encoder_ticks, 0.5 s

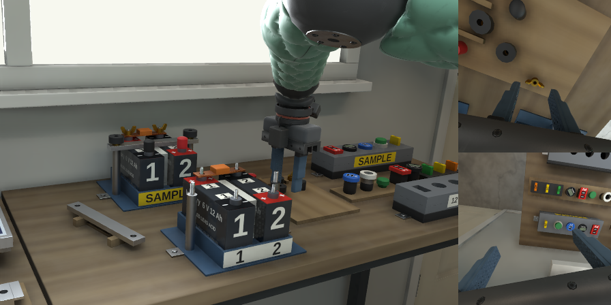R joints 119 59 -99 114 -70 99 -124, 661 -302 343, 0 0 -100, 0 100 0, 110. L joints 107 44 -117 107 97 -72 138, 752 207 59, 0 0 -100, -98 19 0, 44. Torso joints 572. Base. Camera 250 1044 400, 59 -76 -29, -78 -63 6
3407,2719,923,3348,1253,3169,633,110,3263,2554,714,3270,3151,1231,3623,44,572,0,0,2048

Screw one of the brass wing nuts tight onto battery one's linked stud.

3407,2719,923,3348,1253,3169,633,110,3238,2552,711,3268,3126,1248,3591,44,572,0,0,2048
